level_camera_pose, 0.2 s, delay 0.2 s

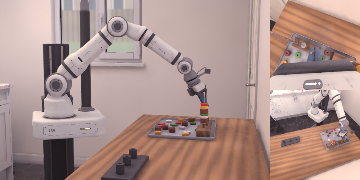R 348 308 1886, 48 87 12, 25 0 -97, 3. Base. Camera 432, 0 12 99, 100 0 0
R587577721548587512525500403003 B500500500

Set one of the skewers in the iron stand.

R576565707548587509519500402000
